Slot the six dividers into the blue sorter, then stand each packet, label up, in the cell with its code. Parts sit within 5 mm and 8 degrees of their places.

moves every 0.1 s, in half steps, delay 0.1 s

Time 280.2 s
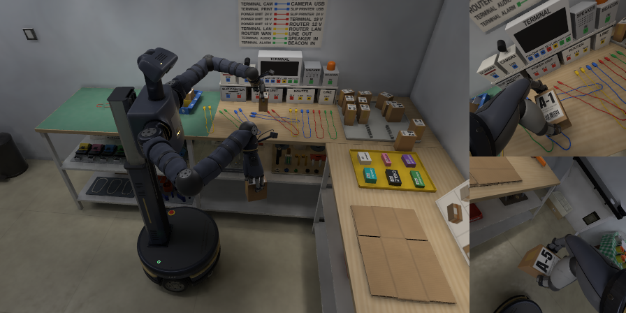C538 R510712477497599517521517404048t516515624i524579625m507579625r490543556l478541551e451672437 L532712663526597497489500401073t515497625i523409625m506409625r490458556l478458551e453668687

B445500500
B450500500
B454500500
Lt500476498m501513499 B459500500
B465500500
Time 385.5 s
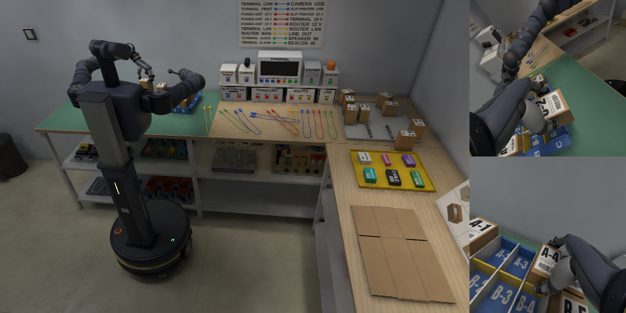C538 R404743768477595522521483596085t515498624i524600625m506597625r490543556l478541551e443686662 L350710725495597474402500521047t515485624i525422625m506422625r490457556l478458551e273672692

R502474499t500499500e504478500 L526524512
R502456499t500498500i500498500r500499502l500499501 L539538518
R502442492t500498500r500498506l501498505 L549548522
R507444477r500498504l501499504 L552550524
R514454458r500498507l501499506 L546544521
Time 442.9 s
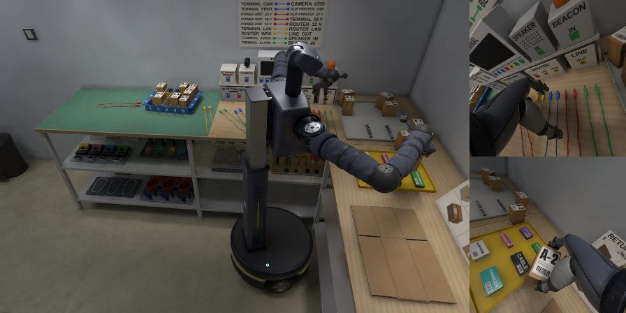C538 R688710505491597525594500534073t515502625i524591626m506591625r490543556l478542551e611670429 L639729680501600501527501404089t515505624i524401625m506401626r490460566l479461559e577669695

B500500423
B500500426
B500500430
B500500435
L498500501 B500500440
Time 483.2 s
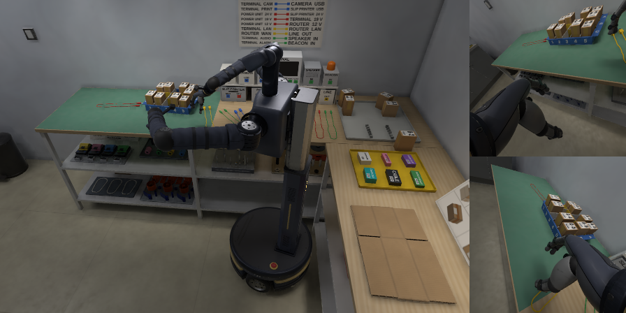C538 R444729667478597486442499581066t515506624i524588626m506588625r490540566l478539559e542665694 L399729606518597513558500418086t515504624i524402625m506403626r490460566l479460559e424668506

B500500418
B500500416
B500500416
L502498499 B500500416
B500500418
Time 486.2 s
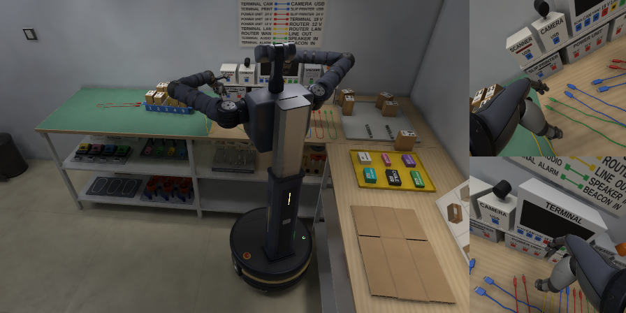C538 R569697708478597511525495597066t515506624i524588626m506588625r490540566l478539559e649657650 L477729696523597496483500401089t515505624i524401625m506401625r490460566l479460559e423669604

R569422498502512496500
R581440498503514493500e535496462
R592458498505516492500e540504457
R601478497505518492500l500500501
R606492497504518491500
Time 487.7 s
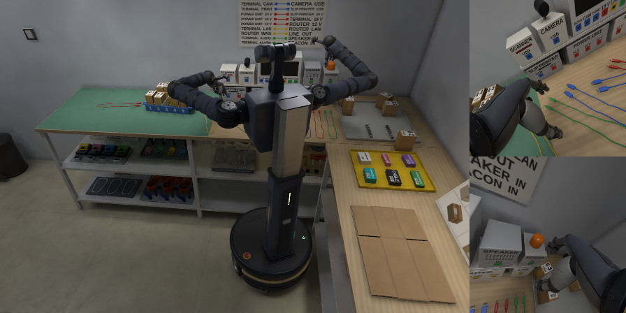C538 R650682713505597523562479576066t515506624i524588626m506588625r490540566l478539560e672674622 L477729696522597496483500401089t515505624i524401625m506401625r490460566l479460559e423669604

R608496512502514492500
R608498512502514492500
R608498512503514493500
R607498510503512493500
R606500505500512493500
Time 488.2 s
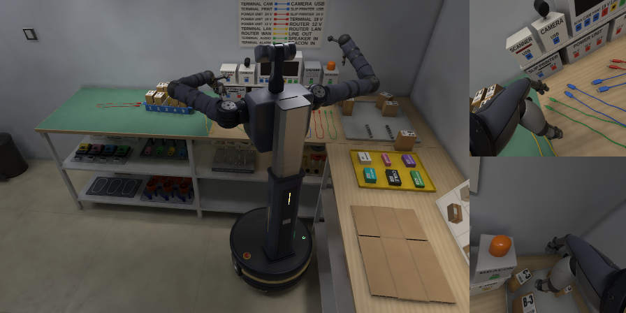C538 R679681717513596523569474567066t515506624i524588626m506588625r490540566l478539560e673677618 L477729696522597496483500401089t515505624i524401625m506401625r490460566l479460559e423669604

R607502503500512493500
R604512502501512495500
R599528498501510495500
R594546497501510495500e503518489 Le498500501
R588558495501508495500
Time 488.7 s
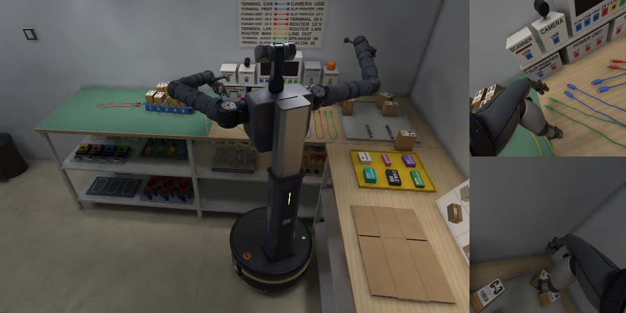C538 R707687717520596521574471560066t515506624i524588626m506588625r490540566l478539560e674678617 L477729696523597497483500401089t515505624i524401625m506401625r490460566l479460559e423669604

R583566494502508496500
R579574492501508495500
R575578489501508495500
R574580490501506497500
R573580489501506497500
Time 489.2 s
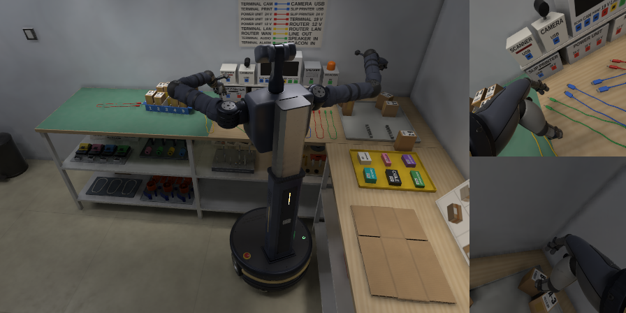C538 R728707714525595520577468555066t515506624i524588626m506588625r490540566l478539560e674681615 L477729696522597497483500401089t515505624i524401625m506401625r490460566l479460559e423669604

R572580487501506497500
R569576486501506497500
R564570487501506497500
R548552490501506497500
R529534494
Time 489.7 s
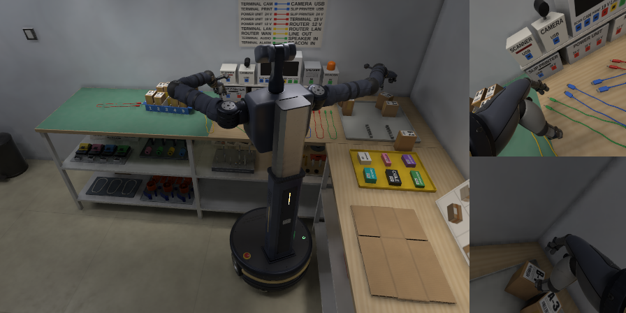C538 R746725711528594518579467551066t515506624i524588626m506588625r490540566l478539560e673679620 L477729696522597496483500401089t515505624i524401625m506401625r490460566l479460559e423669604

R512516497502502499500
hold
R500500500
hold
hold
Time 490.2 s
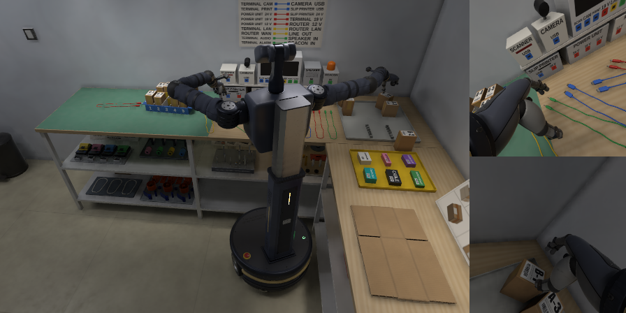C538 R748727710529594518580466550066t515506624i524588626m506588625r490540566l478539560e672679622 L477729696522597496483500401089t515505624i524401625m506401625r490460566l479460559e423669604

R498500501
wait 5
L501500502
hold
L500500500
hold
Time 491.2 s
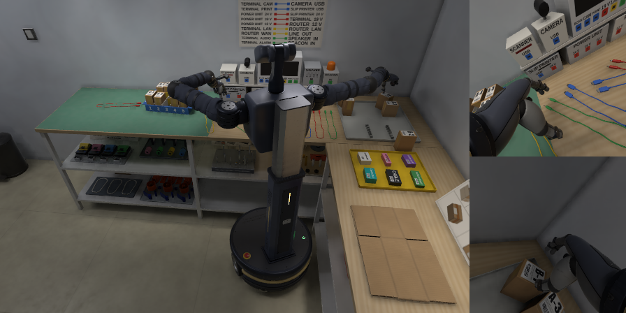C538 R748727711529594518580466550066t515506624i524588626m506588625r490540566l478539560e672679622 L477729696522597496483500401089t515505624i524401625m506401625r490460566l479460559e424669604

hold
R501514497
R501530497
R500550500
R498564501
R499562498
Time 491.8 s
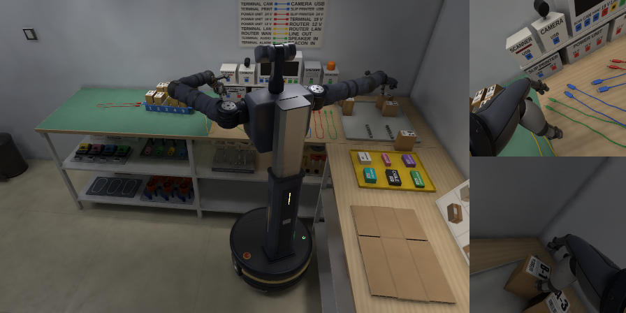C538 R748737710529594518580466550066t515506624i524588626m506588625r490540566l478539560e671679625 L477729696522597496483500401089t515505624i524401625m506401625r490460566l479460559e423669604

R499548498
R500530500
R500518500
hold
hold
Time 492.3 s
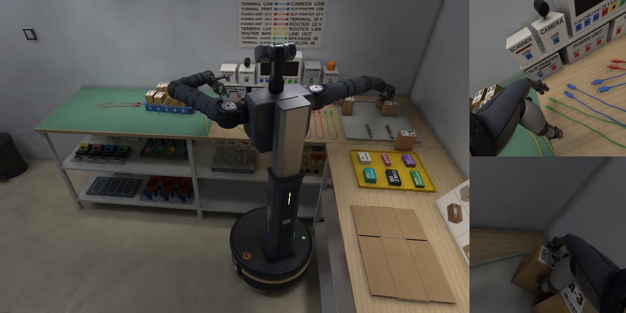C538 R748745710529594518580466550066t515506624i524588626m506588625r490540566l478539560e668681629 L477729696522597496483500401089t515505624i524401625m506401625r490460566l479460559e423669604

hold
Rt500505500i500497499m500495500
hold
Ri500496500m500495500
Rt500504500i500494500m500495500
Rt500504500m500499500
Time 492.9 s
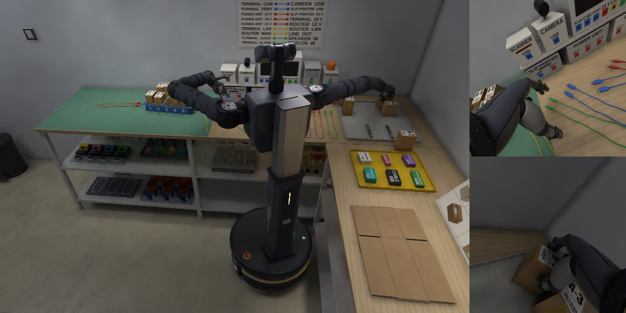C538 R748745710529594518580466550056t515511624i524583625m506582625r490540566l478539560e668681629 L477729696522597496483500401089t515505624i524401625m506401625r490460566l479460559e423669604

R499500498t500504500i500495500m500501500
Rt500505500i500498500m500498500l501500499
Rt501514499i499494500m500492499r500500498l501500498
Rt501523496i499489499m500488498r500500497l501500497 L494500494501498502500
R500498500t502524496i499488499 L484500482501494506500
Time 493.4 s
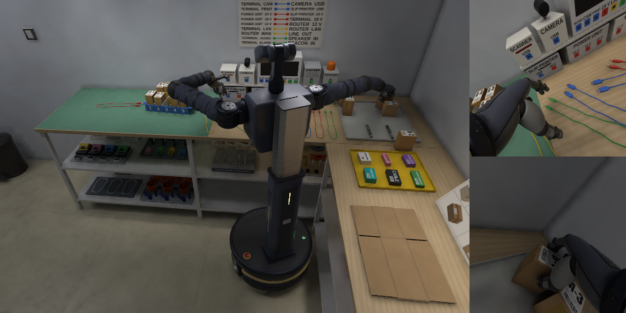C538 R747745710529594518580466550052t515513625i524581625m506581625r490540564l479539558e669681629 L477729696522598497484500401089t515505624i524401625m506401625r490460566l479460559e423669604

R500492500t502525495i499486498m500487497r500500497l501500497 L468498463500488512500
R500482500t502525495i499486498r500500497 L451498443501482518500
R501462497l500500498 L436498429503478524500
R499438498r500500497l500500498 L429498422499476526500
R497416499 L428498420498476527500e473480437
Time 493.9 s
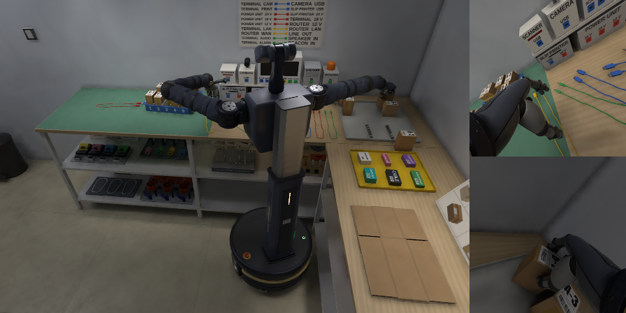C538 R748738710529594518580466550050t515514625i524579625m507580625r490540560l479540554e671679625 L463729681505600500501500400089t515505624i524401625m506401625r490460566l479460559e416664590

R498404501r500501497l500501498 L429500422498476527500e477484439
R492400502499496498500 L427500423496476528500e478494441
R479400508499490498500 L427500423493474527500e481500446
R464402515502486499500r499501499l500501498 L426500421493474527500e487496447
R451404520502482499500 L426502421492474529500
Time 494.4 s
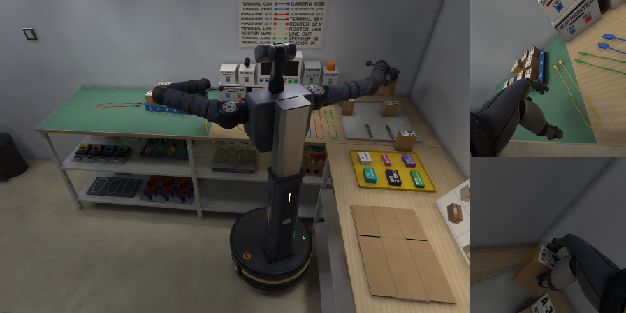C538 R743712712528594520576466555050t515514625i524579625m507580625r490541557l479541552e674679618 L443728660481598496523501403089t515505624i524401625m506401625r490460566l479460559e410662574

R445406522500478500500 L425502424489476528500
R443406525500476500500r500501499 L425502424488476526500
R440408525500476500500 L426502425488474526500
R438408521500478500500 L430502428488476523500
R437410520500476500500 L440502440489480521500
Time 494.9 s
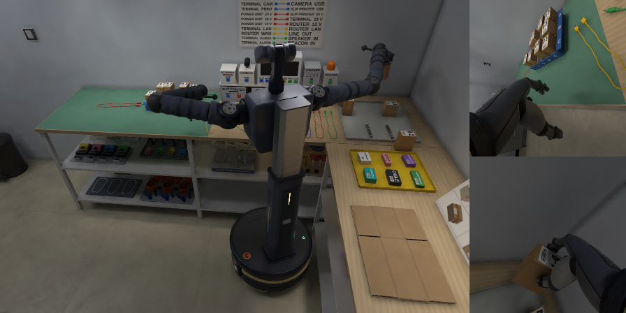C538 R728687718523594525564466569050t515514625i524579625m507580625r490542556l478541551e673677618 L423728639462591482545501410089t515505624i524401625m506401625r490460566l479460559e407665561

R435414521500474500500 L457502456490486515500
R426424521500472500500 L475500475494490509500
R417436522500468500500 L489500490
R411450519500464500500
R407464517500462500500 L499500498498500501500
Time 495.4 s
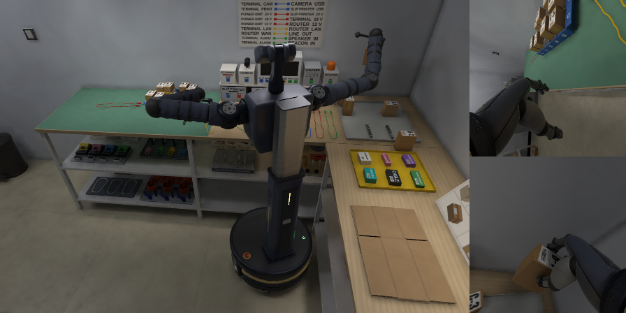C538 R707669724516594531542465584050t515514625i524579625m507580625r490542556l478541551e672673622 L417728633457587475551500414089t515505624i524401625m506401625r490460566l479460559e407667557

R404474516500462500500
R405480513499460503500 L500500500
R405484509499460503500
R407486505500460500500
R428490501500470500500
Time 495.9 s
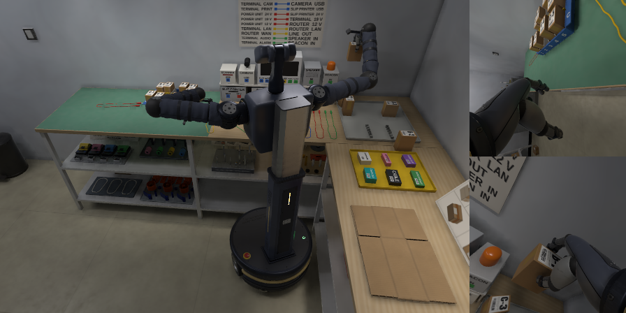C538 R682664727504594534509466593050t515514625i524579625m507580625r490542556l478541551e671673623 L417728633457586474551500414089t515505624i524401625m506401625r490460566l479460559e407667558

R465494500
R493498500499496503500
hold
R502500499
R480496498500492500500
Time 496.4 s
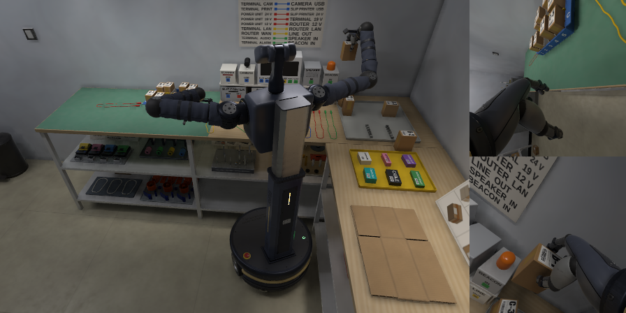C538 R677663727501594534503466594050t515514625i524579625m507580625r490542556l478541551e671672624 L417728633457586474551500414089t515505624i524401625m506401625r490460566l479460559e407667558

R442490498500476500500
R415486495500466500500
R410484494500462500500
R412486490500460500500
R415486486501460502500e495488508
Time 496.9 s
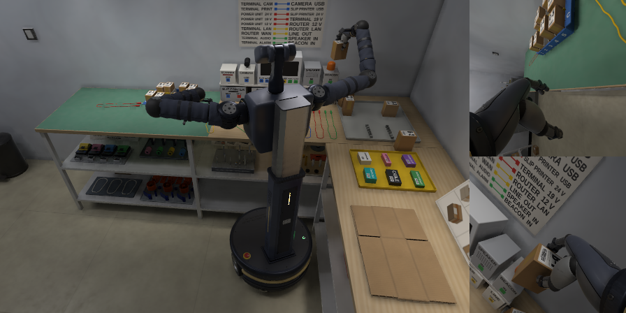C538 R657660726492594533476466591050t515514625i524579625m507580625r490542556l478541551e670671626 L417728633457586474551500414089t515505624i524401625m506401625r490460566l479460559e407667558

R415486484501462502500e497486507 Le499506498
R416484481500462500500
R418484480500460500500
R420484476500460500500
R423486474498462501500
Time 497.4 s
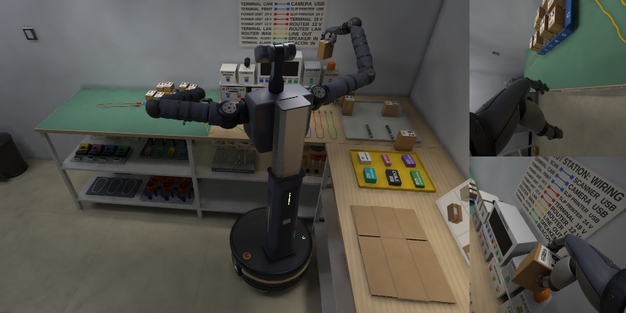C538 R635656720481594529446466577050t515514625i524579625m507580625r490542556l478541551e668668628 L417728633457586474551500414089t515505624i524401625m506401625r490460566l479460559e407668558

R425486473498462501500
R426484470499462503500
R426486468500460500500
R430486465500460500500
R433486463498462501500e488484514
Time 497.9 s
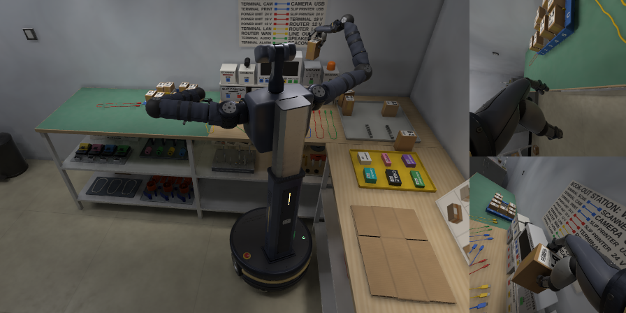C538 R615653712472594520422466553050t515514625i524579625m507580625r490542556l478541551e665665634 L417728633457586474551500414089t515505624i524401625m506401625r490460566l479460559e407668558

R437486461498462501500
R438484460500460500500
R439490458500460500500
R441498456498462501500
R445512456498462501500
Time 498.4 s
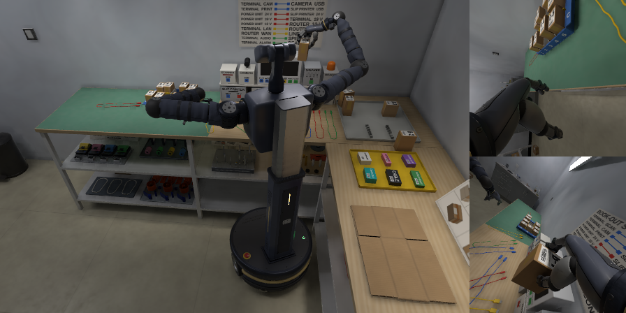C538 R598650701467594508409466522050t515514625i524579625m507580625r490542556l478541551e661662638 L417728633457586474551500414089t515505624i524401625m506401625r490460566l479460559e407668558

R450528456500464500500
R453548458501466502500
R458570458498466501500
R463586459498468501500t503526495m499488498r500501500e511524491
R464594461498470501500e512522488
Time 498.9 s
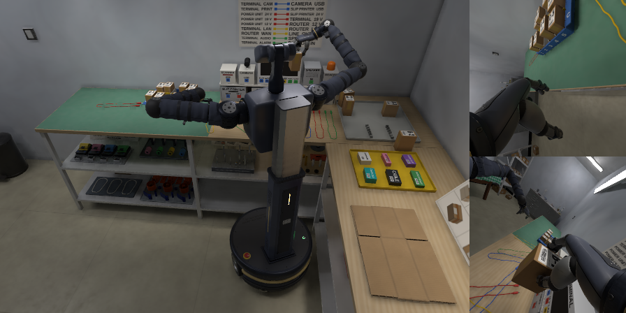C538 R586665689466594498406466492050t515514625i524579625m507580625r490542556l478541551e662667639 L417728633457586474551500414089t515505624i524401625m506401625r490460566l479460559e407668558

R467596461500470500500e508520493
R470592462500472500500
R476576468500476500500
R484554477498484501500
R492530486500490500500
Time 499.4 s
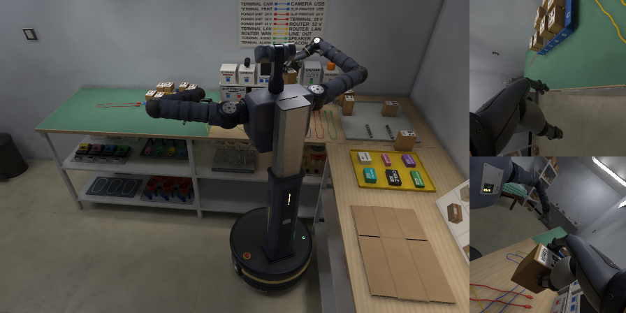C538 R578687680467594490411466472050t516514625i524579625m506579625r490543556l478541551e663672638 L417728633457586474551500414089t515505624i524401625m506401625r490460566l479460559e407668558

R497512495500496500500
R499502498
hold
hold
Rt501526494 B500500498
B500500495
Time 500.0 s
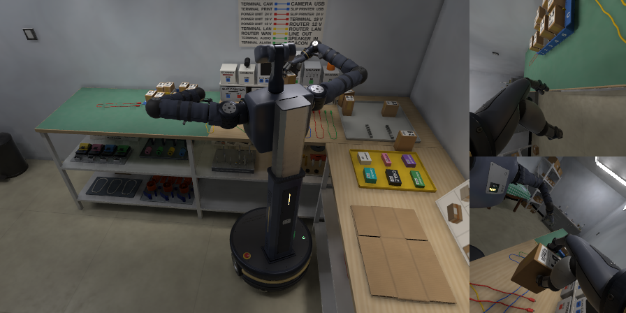C538 R578688679467594489411466470050t516514625i524579625m506579625r490543556l478541551e663672638 L417728633457586474551500414089t515505624i524401625m506401625r490460566l479460559e407668558

B500500490
B500500485
B500500480
R502498499 L503500501 B500500475
R502498499t500526495 B500500469
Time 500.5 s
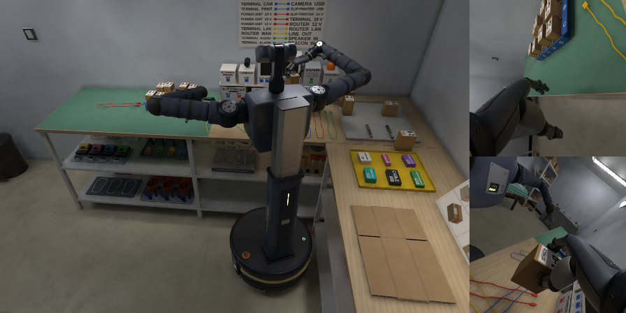C538 R585688677467594491409466475050t516514624i524579625m506579625r490543556l478541551e668672631 L422728641455587477546500411089t515505624i524401625m506401625r490460566l479460559e407668566

B500500464
R502500499 B500500460
B500500456
R502500499 B500500452
B500500447
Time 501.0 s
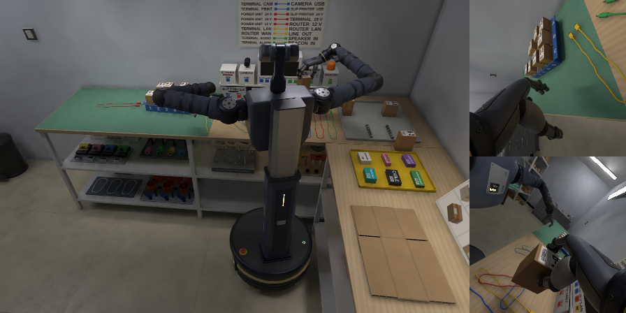C538 R604688670466594496407466489050t515514624i524579625m506579625r490543556l478541551e678672611 L436728659452586484532500405089t515505624i524401625m506401625r490460566l479460559e411668588

L501498502500502500500 B500500443
B500500439
R502498499 B500500435
B500500432
B500500429
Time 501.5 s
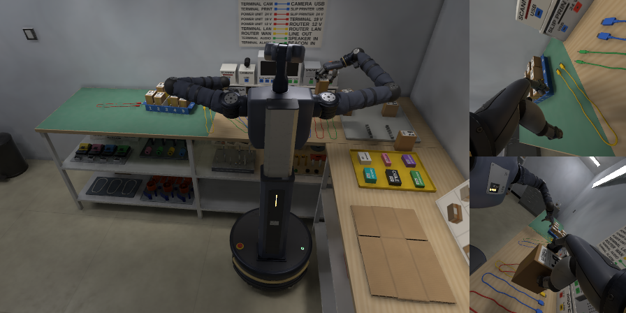C538 R628688654466594504407466511050t515514624i524579625m506579625r490543556l478541551e687672580 L463728682450586496509500400089t515505624i524401625m506401625r490460566l479460559e421668618

B500500426
B500500423
L502500499 B500500420
B500500418
B500500416
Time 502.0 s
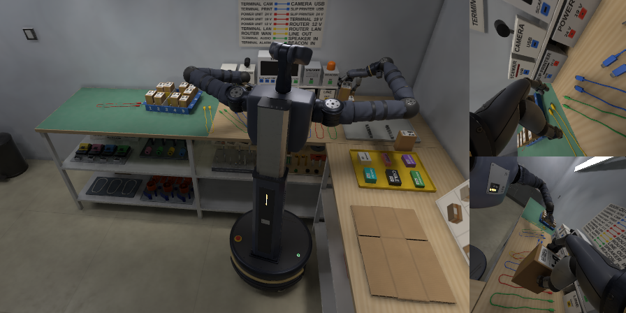C538 R653688627468594514414466537050t515514624i524579625m506579625r490543556l478541551e688672539 L503728701451587510480500402089t515505624i524401625m506401625r490460566l479460559e445668652

B500500415
B500500413
B500500412
B500500412
B500500411
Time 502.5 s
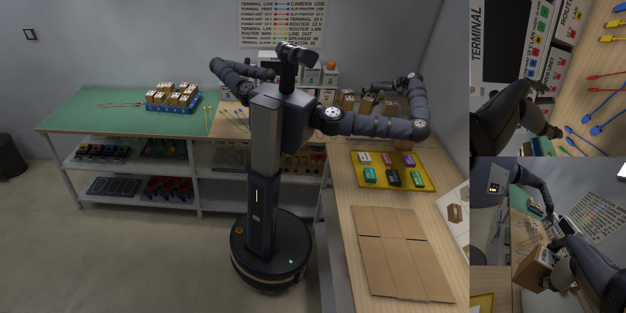C538 R670688590474594523430466563050t515514624i524579625m506579625r490543556l478541551e676672496 L551728708456586525450500413089t515505624i524401625m506401625r490460566l479460559e480668679

B500500411
B500500411
B500500412
B500500412
B500500413
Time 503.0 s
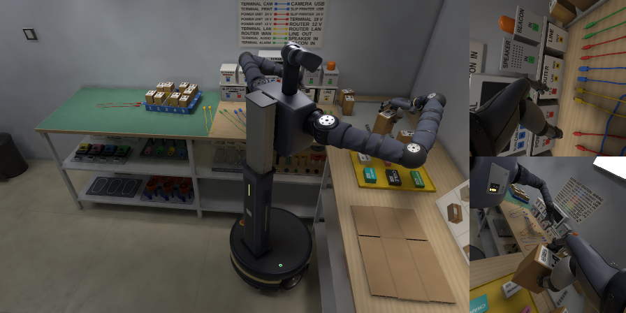C538 R675688549483594530454466582050t515514624i524579625m506579625r490543556l478541551e650672458 L599728699467586538425500434089t515505624i524401625m506401625r490460566l479460559e524668695

Rt503526495 B500500415
B500500417
B500500419
B500500421
B500500424
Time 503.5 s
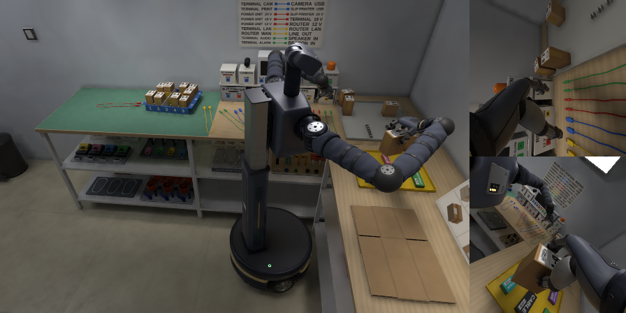C538 R666688511493594534481466592050t516514624i524579625m506579625r490543556l478541551e615672432 L640728676480586546408500460089t515505624i524401625m506401625r490460566l479460559e567668695

B500500427
L498500501 B500500430
B500500433
B500500436
B500500440
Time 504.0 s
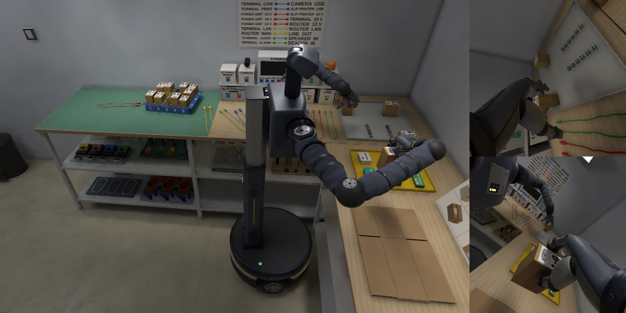C538 R651688482502594534505466594050t516514624i524579625m506579625r490543556l478541551e581672419 L668728649492586550401500484089t515505624i524401625m506401625r490460566l479460559e601668686

B500500444
B500500449
L499500503 B500500453
B500500458
B500500462
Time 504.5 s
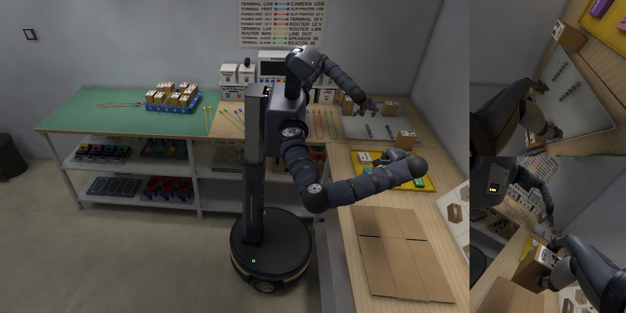C538 R636688464508594533522466591050t516514624i524579625m506579625r490543556l478541551e555672415 L683728625502586550400500503089t515505624i524401625m506401625r490460566l479460559e624668674

R501500502 B500500467
B500500471
B500500477
Rt501526495m500488497 L499500503 B500500482
R501498502 L498500504500498500500 B500500487
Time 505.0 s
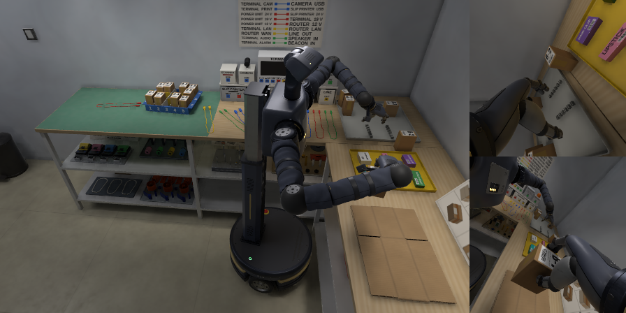C538 R626689456511594532531466589050t516513624i524579625m506579625r490543556l478541551e541672415 L689728612507586550401500513089t515505624i524401625m506401625r490460566l479460559e636668666

B500500492
hold
hold
hold
L510500513
L522500529
